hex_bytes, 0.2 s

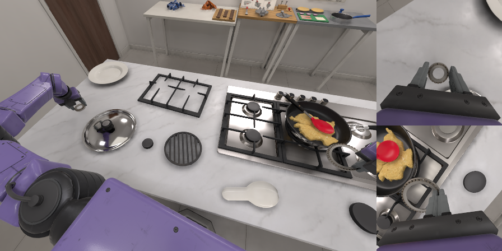R 569 469 174, 29 95 16, 50 0 -87, 4. L -592 569 551, -19 93 32, 86 0 52, 50. Base. Head 25 54. Camera 1547, 0 81 59, 100 0 0

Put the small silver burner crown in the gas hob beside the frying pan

800800800800800800FFF82E9A766E7337E9A21921800800800800800
